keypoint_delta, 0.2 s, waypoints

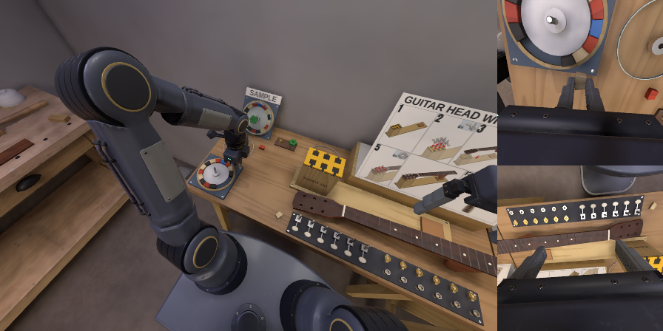R 382 326 103, 0 100 0, -90 0 44, 110. L -42 578 410, 1 100 1, 38 -1 92, 17. Base. Camera 649, 0 82 57, 100 0 0

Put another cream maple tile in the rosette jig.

R500500500 L460504463484499484513499512 B500500500
